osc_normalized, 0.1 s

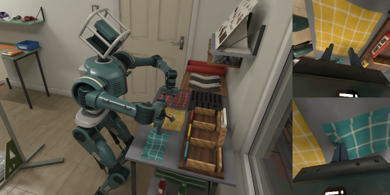R 375 -9 776, 1 -5 -100, -1 -100 5, 2. L 388 198 874, -1 -16 -99, 100 0 -1, 48. Base. Camera 560 -958 1629, -24 82 -52, 96 29 2

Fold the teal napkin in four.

[-0.003, -0.007, 0.034, 0.000, 0.000, 0.000, 1.00, 0.000, 0.000, 0.000, 0.000, 0.000, 0.000, 0.12, 0.000, 0.000, 0.000]
